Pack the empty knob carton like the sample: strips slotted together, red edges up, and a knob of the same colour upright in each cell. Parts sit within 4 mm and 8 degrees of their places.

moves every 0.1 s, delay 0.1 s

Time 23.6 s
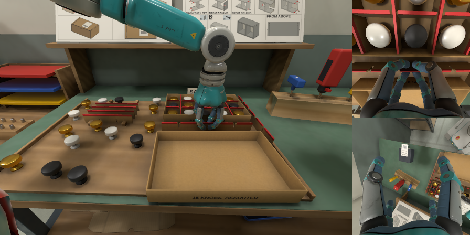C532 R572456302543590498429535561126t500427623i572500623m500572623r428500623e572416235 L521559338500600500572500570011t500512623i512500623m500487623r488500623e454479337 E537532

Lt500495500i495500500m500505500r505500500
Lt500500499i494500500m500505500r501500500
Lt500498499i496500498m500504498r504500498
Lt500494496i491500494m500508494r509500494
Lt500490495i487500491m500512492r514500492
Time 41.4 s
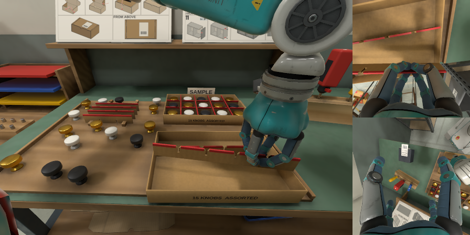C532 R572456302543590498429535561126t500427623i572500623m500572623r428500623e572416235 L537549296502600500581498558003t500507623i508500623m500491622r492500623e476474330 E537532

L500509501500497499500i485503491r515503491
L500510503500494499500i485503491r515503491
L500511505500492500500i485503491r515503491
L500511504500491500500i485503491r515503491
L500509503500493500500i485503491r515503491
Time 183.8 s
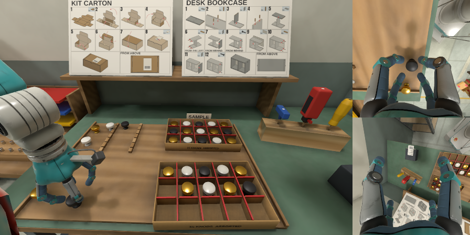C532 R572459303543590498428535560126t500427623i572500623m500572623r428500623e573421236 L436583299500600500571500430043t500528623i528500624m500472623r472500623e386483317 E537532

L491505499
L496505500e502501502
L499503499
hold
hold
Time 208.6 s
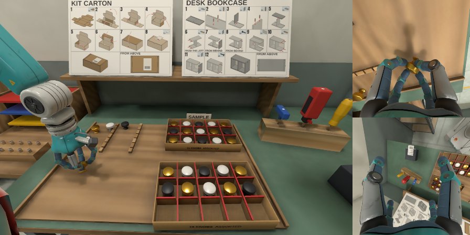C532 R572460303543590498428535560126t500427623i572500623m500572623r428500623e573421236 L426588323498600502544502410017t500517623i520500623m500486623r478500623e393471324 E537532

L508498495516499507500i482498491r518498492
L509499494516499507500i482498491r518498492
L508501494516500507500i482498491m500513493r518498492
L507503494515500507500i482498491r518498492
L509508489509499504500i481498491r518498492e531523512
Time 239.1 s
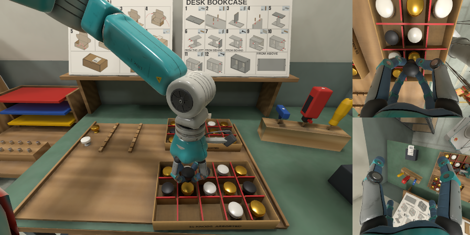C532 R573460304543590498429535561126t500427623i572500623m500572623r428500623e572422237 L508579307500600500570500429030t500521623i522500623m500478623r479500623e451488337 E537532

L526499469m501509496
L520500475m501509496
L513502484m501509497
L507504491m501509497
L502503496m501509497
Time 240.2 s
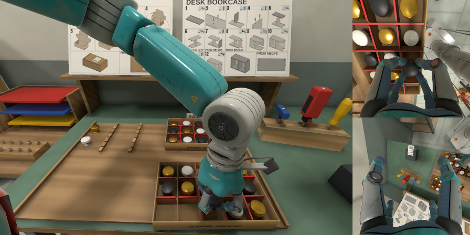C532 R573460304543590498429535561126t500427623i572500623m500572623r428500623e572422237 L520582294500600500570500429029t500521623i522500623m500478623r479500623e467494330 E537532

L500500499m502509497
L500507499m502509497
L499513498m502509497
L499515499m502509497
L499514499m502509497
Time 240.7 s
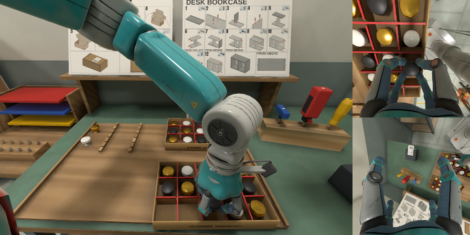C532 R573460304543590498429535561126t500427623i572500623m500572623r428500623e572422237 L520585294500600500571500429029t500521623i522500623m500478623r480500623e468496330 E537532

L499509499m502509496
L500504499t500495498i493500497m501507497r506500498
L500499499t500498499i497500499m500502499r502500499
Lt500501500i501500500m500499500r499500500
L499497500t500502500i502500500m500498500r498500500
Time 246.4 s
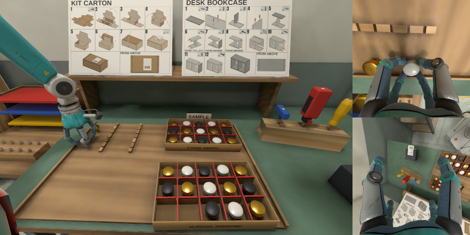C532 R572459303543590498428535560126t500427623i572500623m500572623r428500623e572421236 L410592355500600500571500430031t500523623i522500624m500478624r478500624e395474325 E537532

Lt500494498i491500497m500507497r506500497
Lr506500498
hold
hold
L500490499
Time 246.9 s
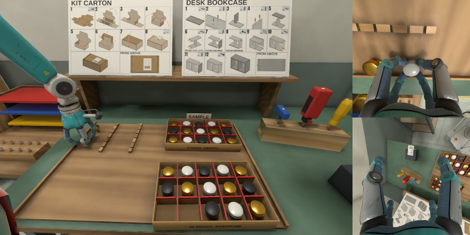C532 R572459303543590498428535560126t500427623i572500623m500572623r428500623e572421236 L410592355500600500571500430029t500522623i521500623m500479623r479500623e395474325 E537532

L500481499
L500477499
L501478498
L507482495
L513487491
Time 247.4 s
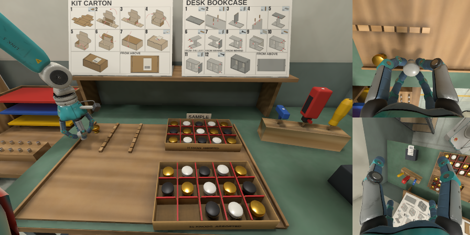C532 R572459303543590498428535560126t500427623i572500623m500572623r428500623e572421236 L411583354500600500571500430029t500522623i521500623m500479623r479500623e392468323 E537532

L520491486
L527495482
L535497476e510500507
L541498472e513501509
L544498471500500500500e516503511
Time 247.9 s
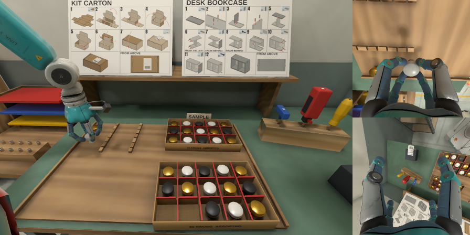C532 R572459303543590498428535560126t500427623i572500623m500572623r428500623e573421236 L426580345500600500571500430029t500522623i521500623m500479623r479500623e393465324 E537532

L544498470
L544498470
L544498470
L545498470
L544498469
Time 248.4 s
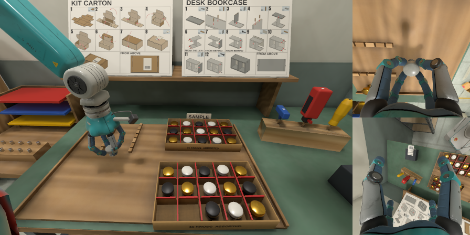C532 R572459303543590498428535560126t500427623i572500623m500572623r428500623e572421236 L450579329500600500571500430029t500522623i521500623m500479623r479500623e403469330 E537532

L544498469i492501498r506501498e533515513
L544497470
L545497470
L545498469
L544498470e545518504
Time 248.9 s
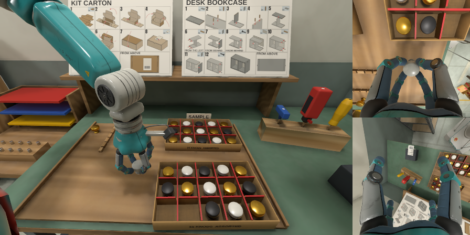C532 R572459303543590498428535560126t500427623i572500623m500572623r428500623e572421236 L475579313500600500571500430030t500522623i521500624m500479623r479500623e422479336 E537532

L543498470e547516501
L543497470
L541498472499500500500
L535499476
L528500481
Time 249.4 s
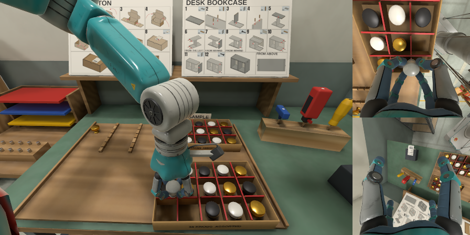C532 R572459303543590498428535560126t500427623i572500623m500572623r428500623e572421236 L498579298500600500571500430030t500522623i521500624m500479623r479500623e447489336 E537532

L518502487
L509504493
L503503497
L500502499
hold
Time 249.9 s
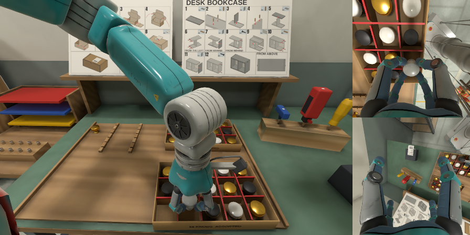C532 R572459303543590498428535560126t500427623i572500623m500572623r428500623e572421236 L506581293500600500571500430030t500522623i521500624m500479623r479500623e456493333 E537532

hold
hold
L499506499
L500514498
L500517498
L500514499i492501497r506501498
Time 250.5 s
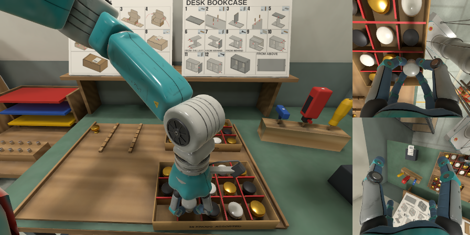C532 R572459303543590498428535560126t500427623i572500623m500572623r428500623e572421236 L505584293500600500571500430030t500522623i521500624m500479623r479500623e456496332 E537532

L499509500
L499504499t500496499i494501498m500505498r505501499
L500499499t500499499i498500499m500502499r502500499
Lt500501500i501500500m500499500r499500500
L500497500t500502500i502500500m500498500r498500500
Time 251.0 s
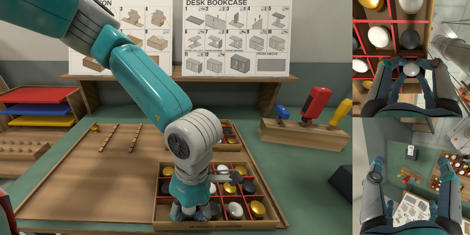C532 R572459303543590498428535560126t500427623i572500623m500572623r428500623e572421236 L505589293500600500571500429030t500522623i522500624m500479623r478500623e457499331 E537532

Lt500502500i502500500m500498500r498500500
hold
Li502500500
Lt500499500
Lt500499500i500500499
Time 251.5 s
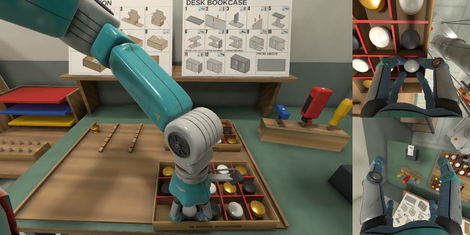C532 R572459303543590498428535560126t500427623i572500623m500572623r428500623e572421236 L506589293500600500571500429035t500525623i524500624m500476623r476500623e457498331 E537532

hold
hold
hold
hold
hold
hold
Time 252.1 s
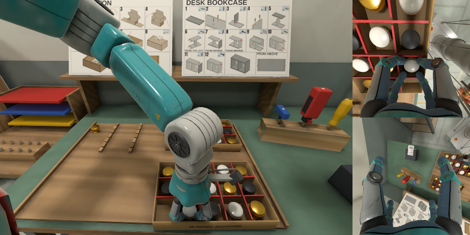C532 R572459303543590498428535560126t500427623i572500623m500572623r428500623e572421236 L506589293500600500571500429034t500524623i524500623m500476623r476500623e457498331 E537532

hold
hold
hold
hold
hold
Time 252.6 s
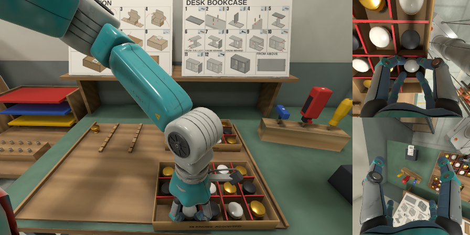C532 R572459303543590498428535560126t500427623i572500623m500572623r428500623e572421236 L506589293500600500571500429034t500524623i524500623m500476623r476500623e457498331 E537532

hold
hold
hold
hold
hold
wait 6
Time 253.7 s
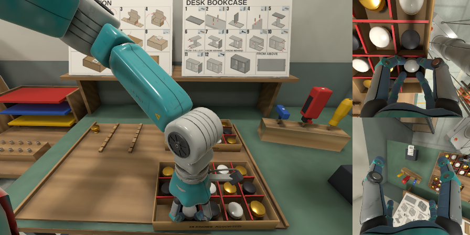C532 R572459303543590498428535560126t500427623i572500623m500572623r428500623e572421236 L506589293500600500571500429034t500524623i524500623m500476623r476500623e457498331 E537532

hold
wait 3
L499498499
L499491499e502493502
L499484500
L495484503
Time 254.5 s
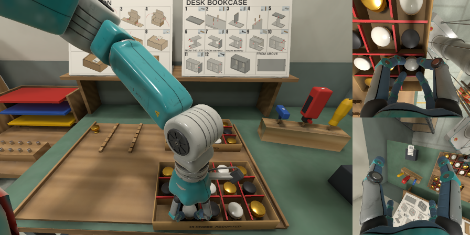C532 R572459303543590498428535560126t500427623i572500623m500572623r428500623e572421236 L506586293500600500571500429034t500524623i524500623m500476623r476500623e457497331 E537532

L489488509t500501500
L481493516
L473496523i501500500m500499500r499500500
L465498529
L461499533t500501500
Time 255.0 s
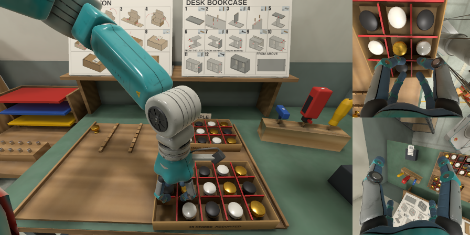C532 R572459303543590498428535560126t500427623i572500623m500572623r428500623e572421236 L496582301500600500571500430035t500525623i524500623m500476623r476500623e448491335 E537532

L459499535r499500500e458480504
L458499535501500500500i501500500m500499500e461480501
L459499535e462482498
L459499535t500501500r499500500e464482496
L459499535
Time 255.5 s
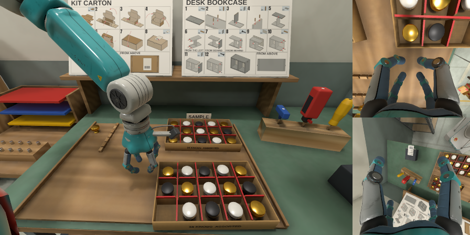C532 R572459303543590498428535560126t500427623i572500623m500572623r428500623e572421236 L476582318500600500571500430037t500525623i525500623m500475624r475500623e425481336 E537532

L459499536i501500500m500499500r499500500
L459499536
L459499535t500501500i501500500m500499500r499500500
L459499534
L459499535i501500500m500499500r499500500
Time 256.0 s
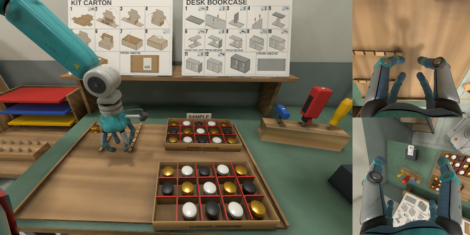C532 R573460304543590498429535561126t500427623i572500623m500572623r428500623e572422237 L451583341500600500571500430040t500527623i526500623m500474624r474500623e409473334 E537532

L459499535e486493493
L459499535t500501500i501500500m500499500r499500500e488496494
L459499535e490501495
L459499535i501500500m500499500r499500500e492504496
L460499534
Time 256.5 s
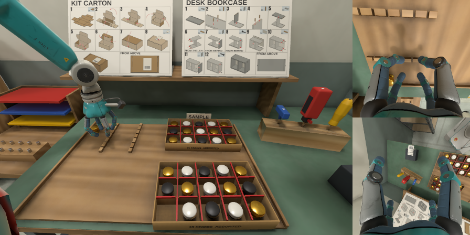C532 R572459303543590498428535560126t500427623i572500623m500572623r428500623e572421236 L428583359500600500572500430042t500528623i528500623m500473624r473500623e400470328 E537532

L462499532
L468500527
L475502520
L484504512
L492506506
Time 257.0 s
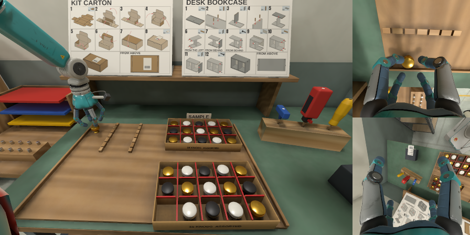C532 R573460304543590498429535561126t500427623i572500623m500572623r428500623e572422237 L412584375500600500571500430042t500528623i528500623m500472624r472500623e398476329 E537532

L497505502
L499502500
hold
hold
L500506500t500498499i498500499m500502499r502500499
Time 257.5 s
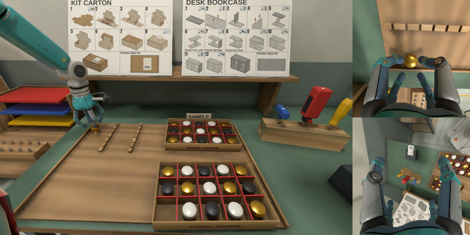C532 R573460304543590498429535561126t500427623i572500623m500572623r428500623e572422237 L410586376500600500571500429042t500528623i528500623m500472624r472500623e399479329 E537532

L501513501t500498500i498500500r502500500
L500514500
L500511499i499500500
L499506499
hold
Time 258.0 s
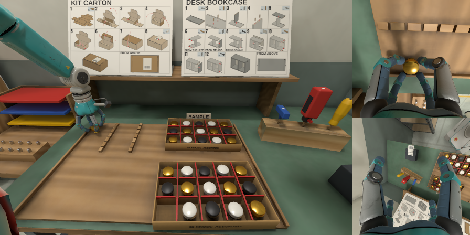C532 R573460304543590498429535561126t500427623i572500623m500572623r428500623e572422236 L411592376500600500571500429039t500526623i526500623m500474623r474500623e401484329 E537532

hold
Lt500495500i496500500m500503500r505500500
Lt500494500i495500500m500504500r506500500
Lt500494500
Lt500500499i500500499m500504501r506500500
Li501500499m500504500r501500499
Lt500496498i495500498m500503499r505500498
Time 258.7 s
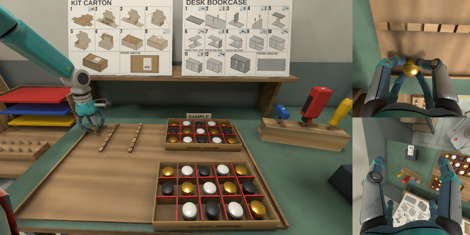C532 R573460304543590498429535561126t500427623i572500623m500572623r428500623e572422237 L410592376500600500571500429031t500522624i524500623m500477623r478500624e401485329 E537532

Lt500492498i490500497m500506497r508500496
Lt500493498i492500498m500505497r507500497
hold
hold
L500489500
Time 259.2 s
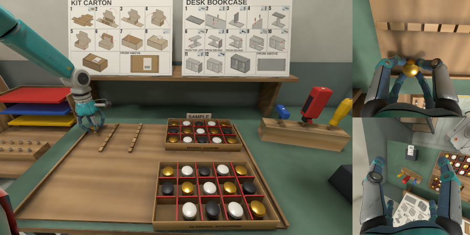C532 R573460304543590498429535561126t500427623i572500623m500572623r428500623e572422237 L410592376500600500571500429029t500521623i523500623m500478623r480500623e401485329 E537532

L500480499
L501476499
L502478497
L506482493t500494498i491499497m500506498r508499497
L512487487t500493498i490499497m500507498r508499497
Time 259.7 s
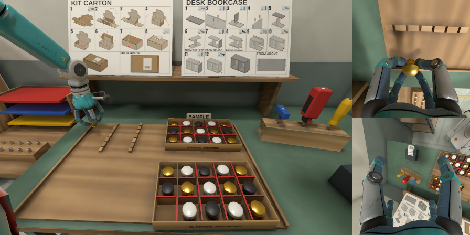C532 R573460304543590498429535561126t500427623i572500623m500572623r428500623e572422237 L411584376500600500571500429029t500521623i523500623m500478623r480500623e398477329 E537532

L518492481i490499497r509499497
Re500500501 L523495475i490499497r509499497e501486501
L531497469t500493497i490499496m499508497r509499496
L535497464i490499496r509499496
L537497461i490498496r509498496
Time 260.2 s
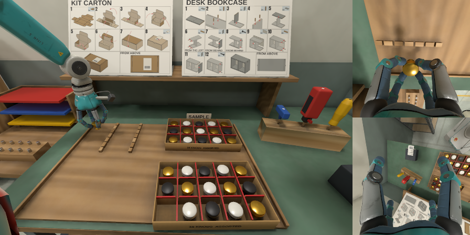C532 R572459303543590498428535560126t500427623i572500623m500572623r428500623e572421236 L422580363500600500571500430029t500521623i523500623m500478623r480500623e397469327 E537532

L538497460i490498496m499507497r508498497
L537498460i490498496m499507497r508498497
L537498461i490498496m499507497r508498497
L538498461i490498496m499507497r509498496e517504509
L538498461i490498496m499507497r509498496
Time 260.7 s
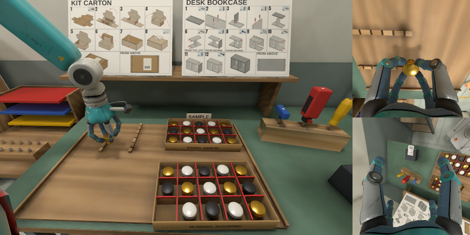C532 R572459303543590498428535560126t500427623i572500623m500572623r428500623e572421236 L442579342500600500571500430029t500520623i523500623m500478623r480500623e401468329 E537532

L538498460i490498496m499507497r509498496
L537498460i490498496m499507497r508498497
L537497460i490498496m499507497r508498497
L537497460i490498496m499507498r508498497
L537498460i490498496m499507498r508498497e536520508
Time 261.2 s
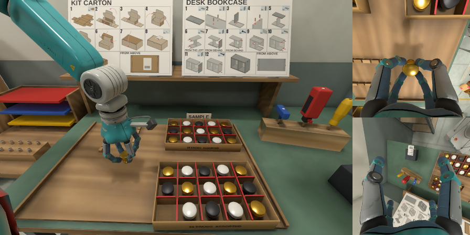C532 R573460304543590498429535561126t500427623i572500623m500572623r428500623e572422237 L464580322500600500571500429029t500520623i523500623m500478622r480500623e414476336 E537532

L537498460i490498496m499507498r509498497e540521506
L537497461i490497496m499508497r509497497e541522503
L535498463i490497496m499508497r509497496e542521500
L530499467499500499500i490497496m499508497r509497496e538517498
L524500474i490497496m499508497r509497496e531515496
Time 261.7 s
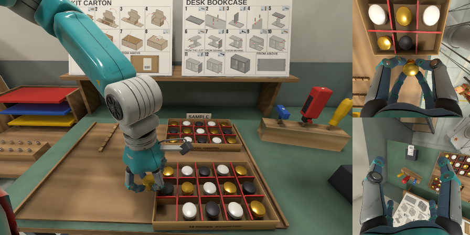C532 R572459303543590498428535560126t500427623i572500623m500572623r428500623e572421236 L484579300500600500571500430029t500520623i523500623m500478623r480500623e435486337 E537532

L516502483i490497496m499508497r508497497
L508504491i490497496m499508497r508497497
L503503496i490497496m499508497r508497497
L500502498500500500500i490497496m499508497r508497497
Li490497496m499508497r508497497
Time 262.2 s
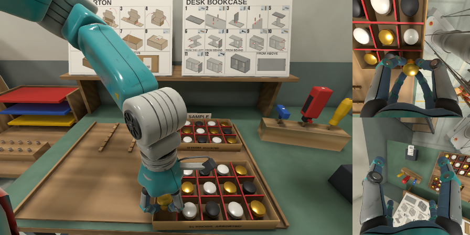C532 R573460304543590498429535561126t500427623i572500623m500572623r428500623e572422237 L492581293500600500571499429029t500520623i523500623m500478623r480500623e446493336 E537532

Li490497496m499508497r509497497
Li491497496m499508497r509497496
Li491497496m499508497r509497496
L500500500i491497496m499508497r509497496
L500506500i490497496m499508497r508497497
L499513499i490497496m499508497r508497497
